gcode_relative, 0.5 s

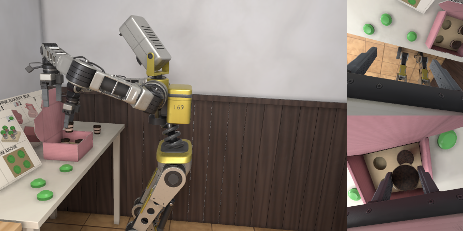R 524 -107 148, 20 -1 -98, -2 -100 0, 50. L 466 189 335, 0 0 -100, 0 -100 0, 110. Base. Camera -85 1388 602, 3 -97 -24, -100 -4 4

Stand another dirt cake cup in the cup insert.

T1 G91 G1 X20.5 Y82.9 Z-1.6 A0.2 B0.0 C-0.6 S40.4
